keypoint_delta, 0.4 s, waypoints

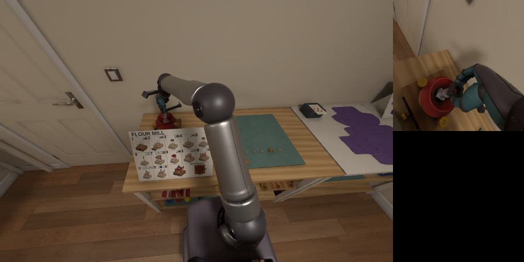R -200 518 614, 4 100 -6, -55 7 83, 28, tips 15 24 124, 23 68 125, 6 68 125, -10 43 56, -22 41 51. Base. Camera 759, 0 76 65, 100 0 0

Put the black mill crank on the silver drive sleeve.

R502510507487500502503500477t502526492i499488497m499485494r500500500l500500500 B500500500
